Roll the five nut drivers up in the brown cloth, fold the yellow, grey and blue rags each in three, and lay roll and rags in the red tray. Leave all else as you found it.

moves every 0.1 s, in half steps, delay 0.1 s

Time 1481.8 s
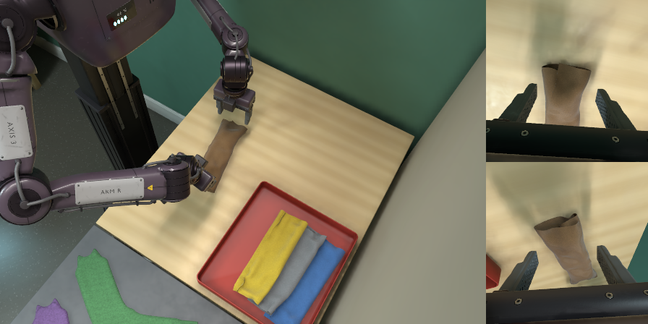C561 R476769391512590543422483559078e402682335 L499771440499600501591501459078e458690513

R492500496514526514495 L500506508500502502495
R492502496512524512500 L500506506500502502500
R492502496512524512495 L500508506502502500495
R492500496514526512500 L500508504500502500500
R492500496514526514495 L500508506500502502495
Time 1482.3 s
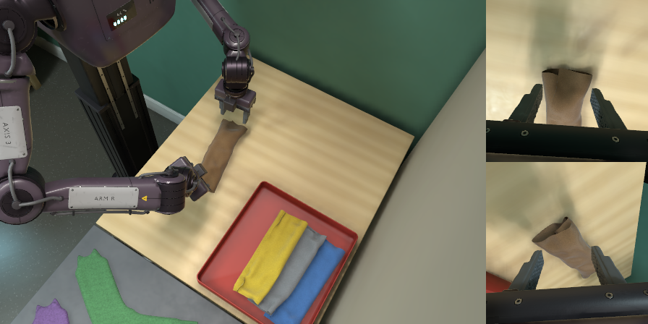C561 R474770389513585551441465573064e399683335 L500773442498600501590502457063e458690513

R494502496514524514500 L500508506
R494502496514524512495 L500508506500502500495
R494502496512526512500 L500508506500502500500
R494502498512526512495 L498508506502502502495
R492504498514524512500 L498508504
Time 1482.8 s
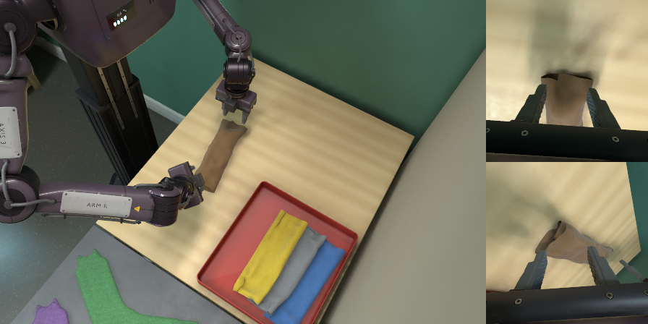C561 R473771387515580558465449579054e396684337 L500775443497600501589503455053e459691513

R492504496514524512495 L500508504500502500495
R494508498514524514500 L500510504500502500500
R494510498514524514500 L500510502500502502497
R494512498512526512500 L500512502500502502500
R494514498512526512495 L500512504500502500496
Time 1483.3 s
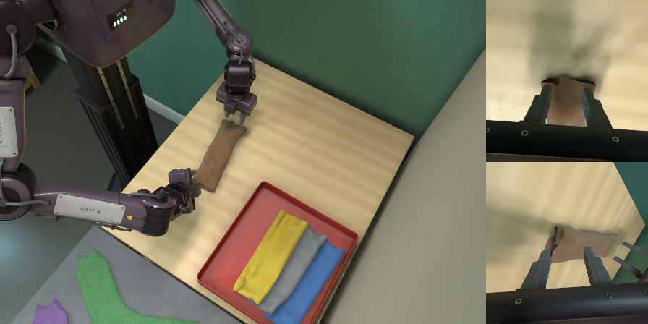C561 R472772386519575564488437577044e393685339 L500778444496600502589505454040e460691512

R492514500514524514500 L498512506502502500500
R494514500514524512500 L498512504502502502500
R494516500512524512500 L500512502500502502500
R496514500510522510496 L500510502500502500496
R496510500508516508500 L498508504500502500500
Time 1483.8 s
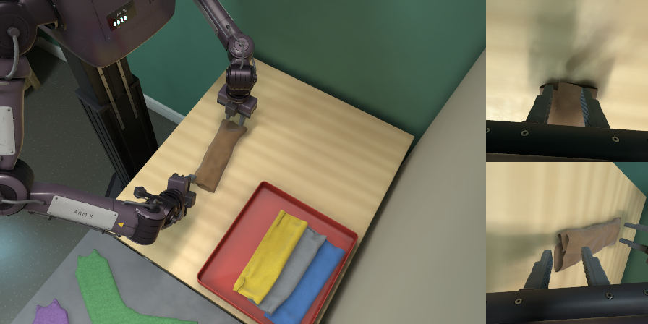C561 R470777386526569567517428567039e390687342 L500782444494600503587507452037e462692511

R496508500506512506500 L498506502
hold
hold
R498500502500500500500
hold
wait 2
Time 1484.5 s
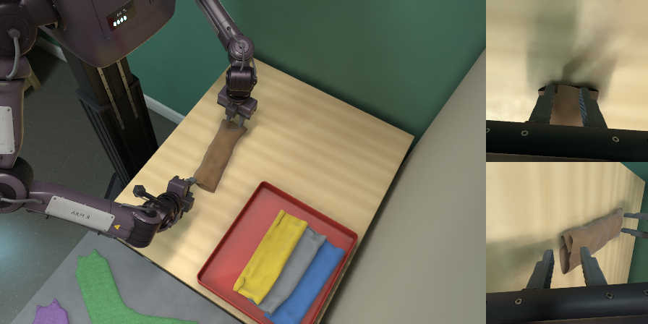C561 R470779386530567568526426562035e389688344 L500783445494600503587507451033e463692512

R500500502 L500500502
R502500504502500500496 L500502502
R504502508504500498500
R504504512506500496495 L498502502
R506504514506500496500 L500504504
R506504514506500498500 L500504504
